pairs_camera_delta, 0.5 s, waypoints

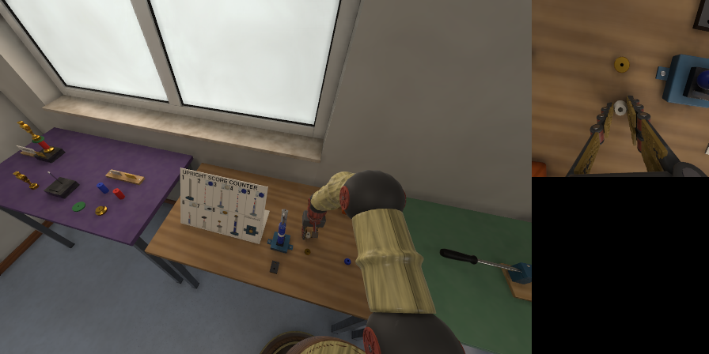R 206 277 1032, 0 64 77, -100 -6 5, 26. Camera 991, 0 -64 -77

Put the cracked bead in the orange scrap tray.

position x=+0 y=+1 z=+2 grip=+14
